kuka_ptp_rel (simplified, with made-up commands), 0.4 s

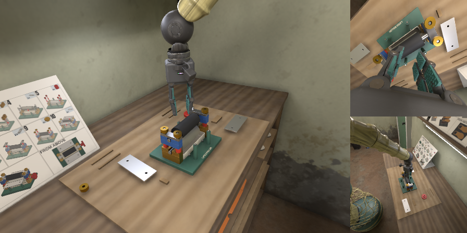R joints 142 12 9 102 -22 -43 78, 752 -236 174, -1 -1 -100, 88 48 -1, 34. Torso joints 608. Base. Camera 519 302 464, 38 -79 -48, -91 -40 -5

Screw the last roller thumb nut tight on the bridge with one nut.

PTP_REL {A1 -7.15, A2 -1.06, A3 10.09, A4 -9.26, A5 -6.57, A6 -5.37, A7 -17.86}
GRIP(37.0)
SET_torso({t1 1.1})
